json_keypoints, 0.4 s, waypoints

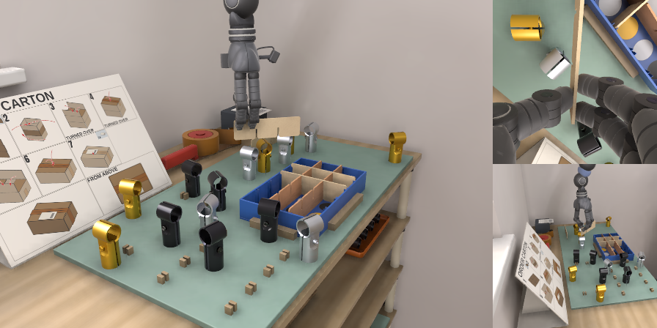R 184 -921 171, 5 7 -100, 62 78 8, 0, tips 0 -11 176, 15 8 177, -15 8 178. Base. Camera 949 -264 470, -70 -60 -38, -65 76 -1
{"arm": {"points": [178.0, -929.2, 290.9, 177.5, -928.9, 170.5, 189.8, -913.3, 172.2], "thumb": [0.0, -10.9, 175.8], "index": [15.2, 8.4, 177.5], "middle": [-15.2, 8.2, 177.8]}, "base": [0.0, 0.0, 0.000]}

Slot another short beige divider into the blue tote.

{"arm": {"points": [197.2, -839.9, 264.6, 197.1, -839.6, 144.2, 215.6, -832.2, 145.9], "thumb": [0.0, 12.8, 163.0], "index": [15.2, -9.7, 168.6], "middle": [-15.2, -11.7, 167.9]}}
